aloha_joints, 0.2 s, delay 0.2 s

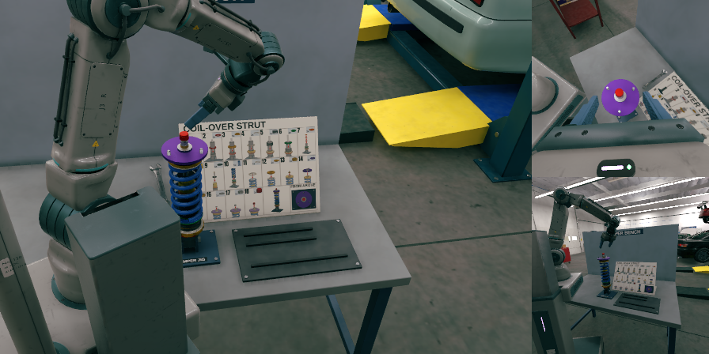R joints 72 12 -16 112 35 86 42, 206 -335 455, 51 41 -76, 62 -78 0, 80. Torso joints 589. Base. Camera -647 177 1053, 60 -51 -62, -61 -79 6
[1.251, 0.206, -0.276, 1.949, 0.608, 1.492, 0.729, 0.73, 0.589, 0.000, 0.000, 0.000]

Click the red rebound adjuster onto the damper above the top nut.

[1.093, 0.061, -0.221, 1.871, 0.378, 1.393, 1.053, 0.73, 0.589, 0.000, 0.000, 0.001]
